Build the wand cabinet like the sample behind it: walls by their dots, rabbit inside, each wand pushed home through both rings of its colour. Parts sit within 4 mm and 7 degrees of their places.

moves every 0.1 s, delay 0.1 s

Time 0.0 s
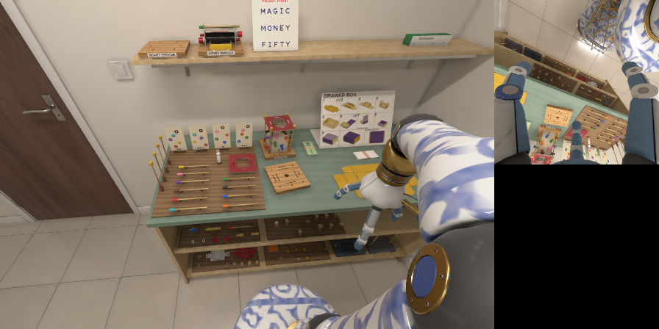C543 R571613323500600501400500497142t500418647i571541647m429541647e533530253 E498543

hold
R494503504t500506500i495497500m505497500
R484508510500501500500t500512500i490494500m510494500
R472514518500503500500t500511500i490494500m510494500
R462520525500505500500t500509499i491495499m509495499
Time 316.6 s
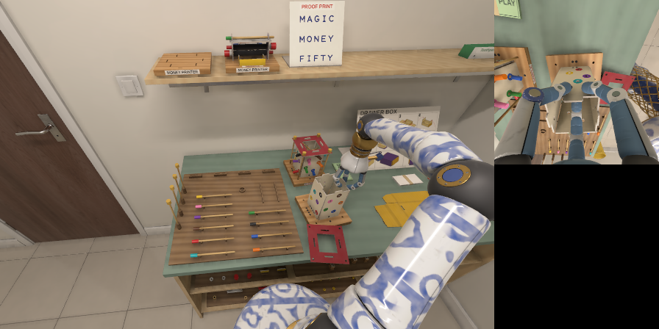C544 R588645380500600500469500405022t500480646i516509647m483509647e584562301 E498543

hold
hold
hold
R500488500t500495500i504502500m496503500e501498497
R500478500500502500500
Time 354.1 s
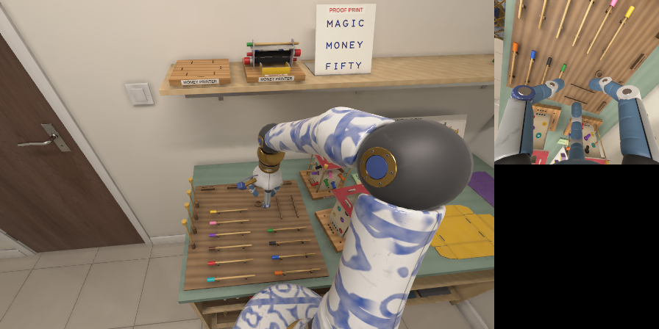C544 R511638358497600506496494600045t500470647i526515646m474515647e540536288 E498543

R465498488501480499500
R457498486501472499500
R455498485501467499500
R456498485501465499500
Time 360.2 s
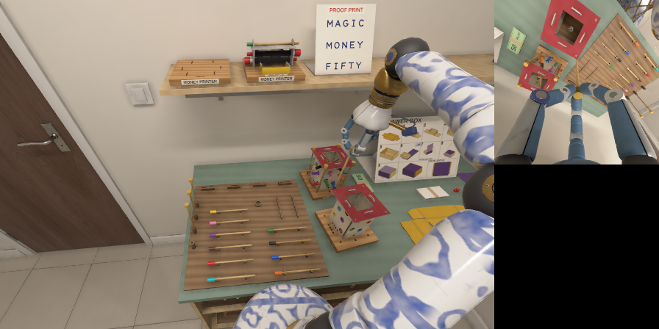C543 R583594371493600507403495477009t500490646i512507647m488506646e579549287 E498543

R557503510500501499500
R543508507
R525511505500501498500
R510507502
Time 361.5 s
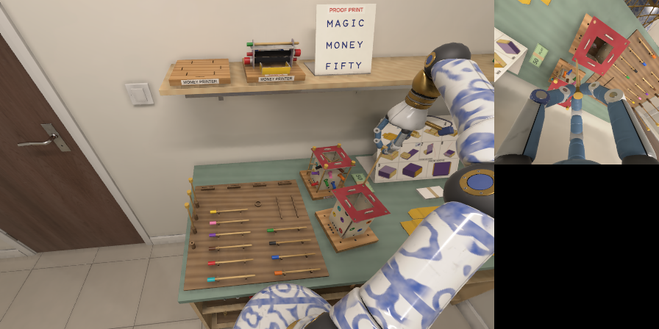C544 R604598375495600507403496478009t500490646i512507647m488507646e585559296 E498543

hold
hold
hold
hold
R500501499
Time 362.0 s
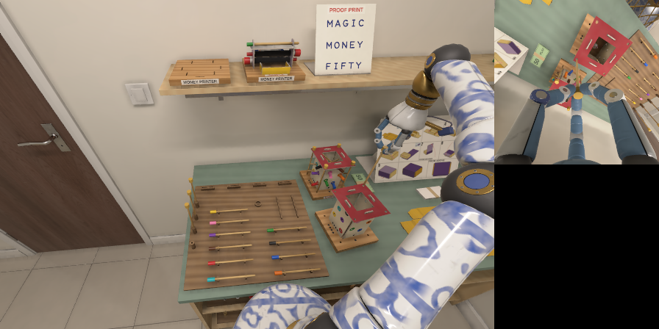C544 R604599376495600507403496478009t500490646i512507647m488507646e585559297 E498543

R500502499
R500502499
R500502500
R500502500
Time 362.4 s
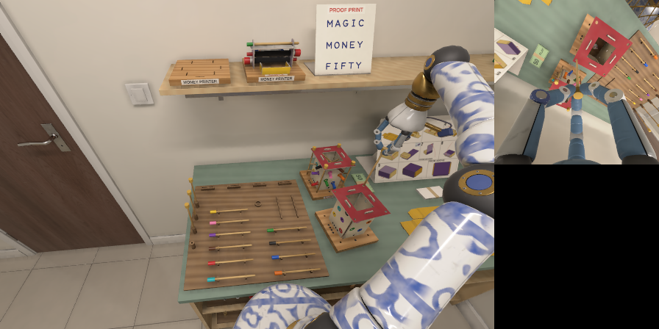C544 R604600375495600507403496478009t500490646i512507647m488507646e585559296 E498543

hold
hold
hold
R500507502
R500515503499500500500
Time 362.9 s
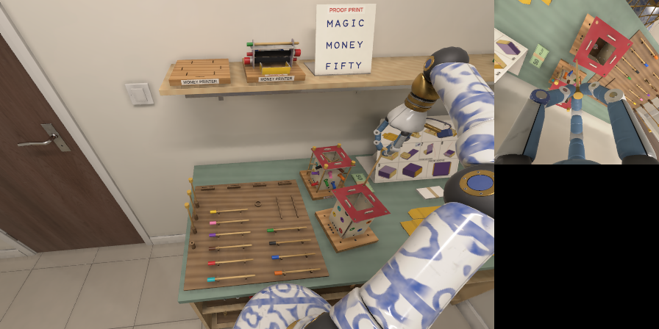C544 R604600375495600507403496478009t500490646i512507647m488507646e586559296 E498543

R500526502
R500534501
R501539500
R501542500e513509494
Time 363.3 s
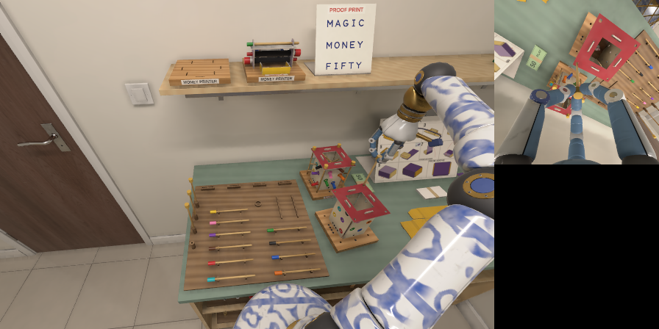C543 R604613376495600506403496478009t500490646i512507647m488507646e589561294 E498543

R500543500e514511495
R501542499
R500535499
R500526500
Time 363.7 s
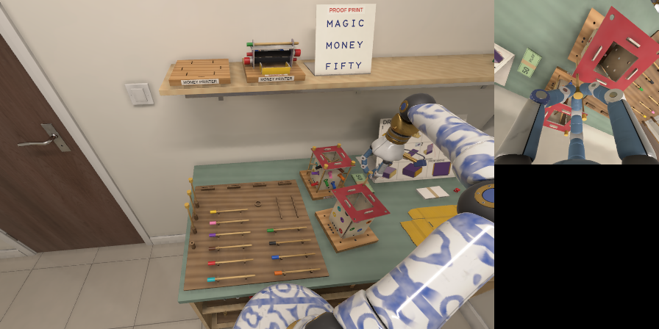C544 R605631376495600506403496478009t500490646i512507647m488507646e594565293 E498543

R500514500
hold
hold
hold
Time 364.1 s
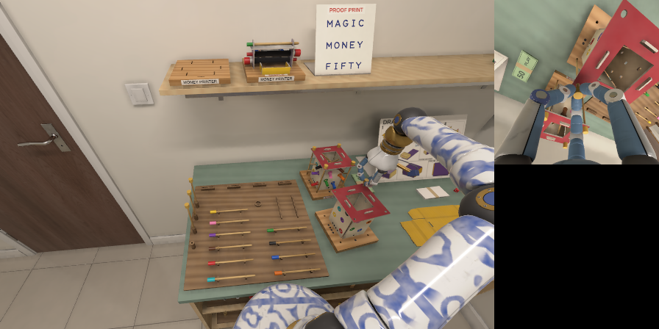C544 R605636376495600506402496478009t500490646i512507647m488507646e595566293 E498543

hold
R500501501499500500500
R500502501
R500503501499500500500
R500503500i486492491m514494492
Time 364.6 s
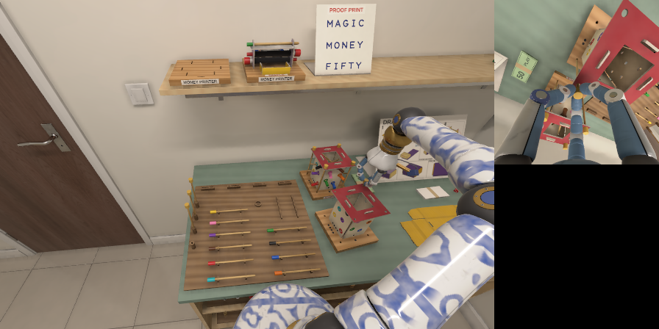C544 R605637376495600505402496478009t500490646i512507647m488507646e595567294 E498543

R500503500
R500503500
R500504500
R500505500
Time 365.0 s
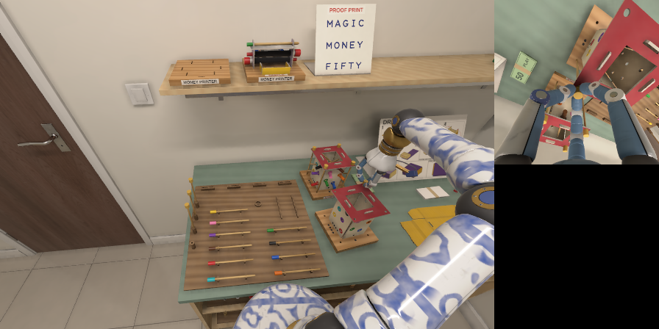C544 R605639376495600504402496478009t500490646i513507646m489507646e595568294 E498543

hold
hold
hold
Rt500505498i492496497m507496497
Rt500501500i499500500m501500500
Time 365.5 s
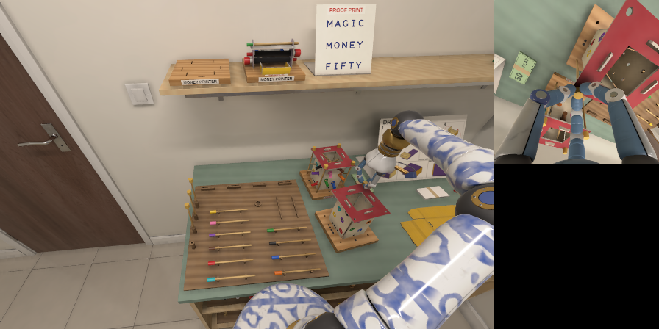C544 R605640376495600504402496478010t500490646i513507646m489507646e595568294 E498543

Rt500499500i501500500m499500500
Rt500498499i501501499m499501499
Rt500498499i501501499m499501499
Rt500497500i502501500m498501500
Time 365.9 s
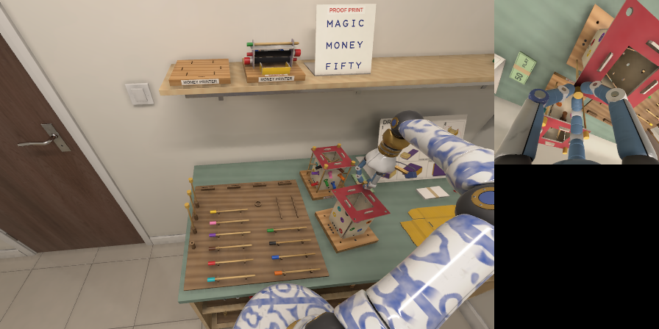C544 R605640376495600504402496478014t500487646i515508646m487508646e595568294 E498543

Rt500490500i507504500m493504500
Rt500488500i509505500m491505500
Rt500490500i506504500
hold
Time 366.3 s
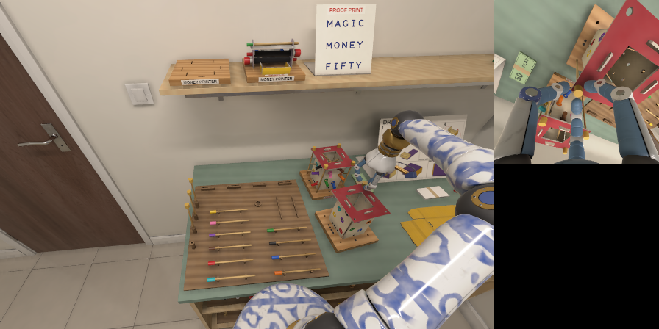C544 R605640376495600504402496478033t500476646i522512646m479512646e595568294 E498543

hold
hold
R499494500t500496500i504502500m496502500
R499485500
R489481498
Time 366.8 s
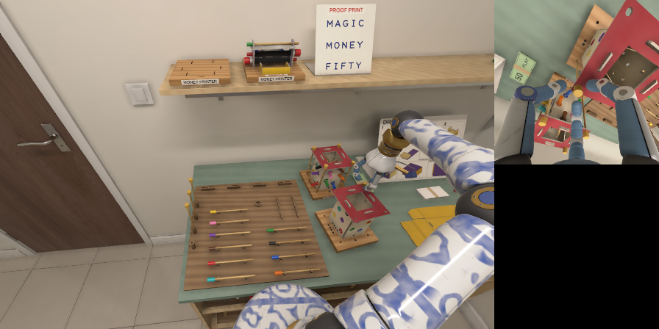C544 R604638376495600504402496478040t500472646i524514646m476514646e594567294 E498543

R472484496
R455489493
R442493492e486479490
R436495490e484480491
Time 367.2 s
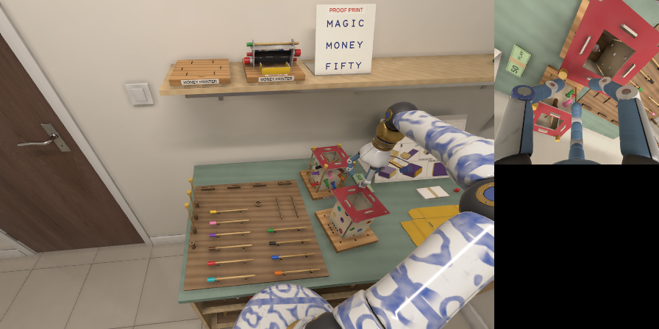C544 R590632374495600505402496478044t500470646i526515647m474515646e589558290 E498543

R434498490500500501500
R433500490
R432501489
R433502489500499501500
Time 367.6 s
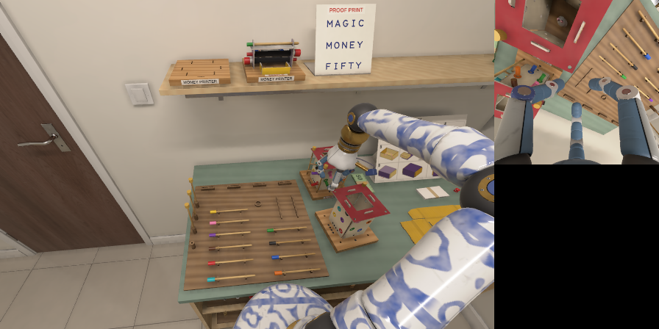C544 R562631370495600505402496479044t500470646i526515647m474515646e579550289 E498543

R432502489e478489505
R434502490e479491508
R433502490501500501500e477492510
R434501490
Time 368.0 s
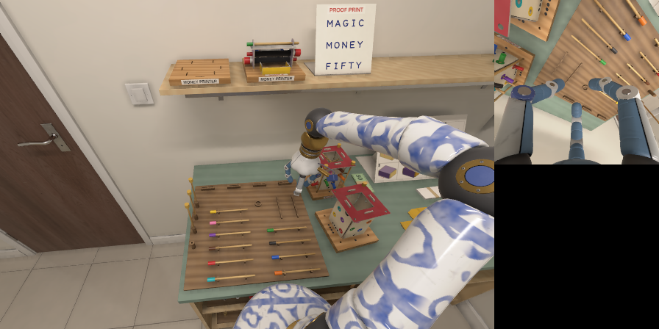C544 R533632365495600505403496478044t500470646i526515647m474515646e569545292 E498543

R434501489
R433501489
R434502490
R434501490
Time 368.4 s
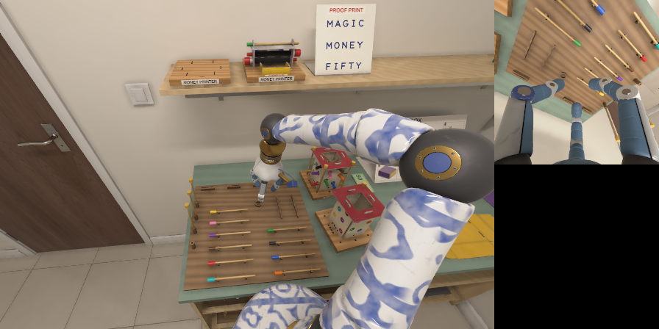C544 R505633360495600506403496478044t500470646i526515647m474515646e556544299 E498543

R433501490e470507522
R434501489e468509523
R433501490501499501500e464510521
R434501490e461512519
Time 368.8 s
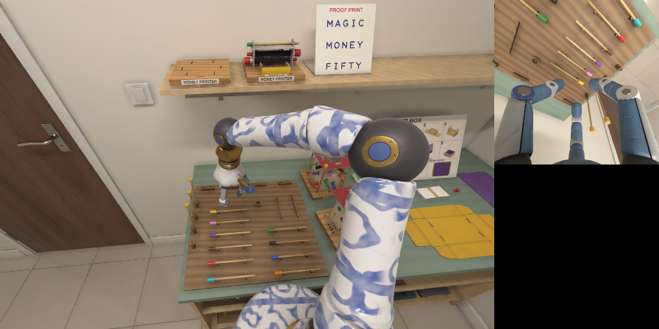C544 R476634356495600506403496478044t500470646i526515647m474515646e540547309 E498543

R435501490e459514518
R446503491e464513514
R463506494e474511509
R479506497e486508505
